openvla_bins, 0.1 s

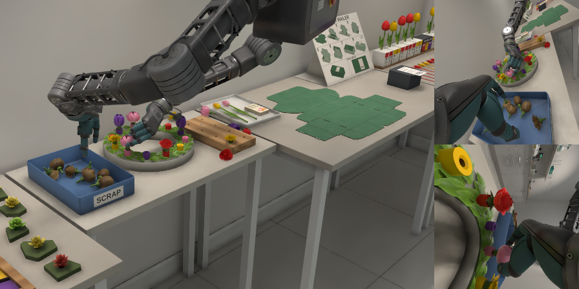R -278 -13 1826, -84 54 7, 19 42 -89, 23, tips 15 20 124, 15 71 126, 6 45 63, -10 43 56. L -352 2 1604, -4 90 43, -13 42 -90, 48, tips 15 -4 124, 15 -89 125, 6 -44 74, -10 -40 66. Base. Camera 866, 4 -90 -43

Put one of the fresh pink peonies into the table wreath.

128 130 129 128 128 128 19 128 128 128 128 128 128 128 128 128 128 129 128 128 128 128 128 128 128 126 128 128 128 128 128 128 128 128 128 128 128 128 128 128 128
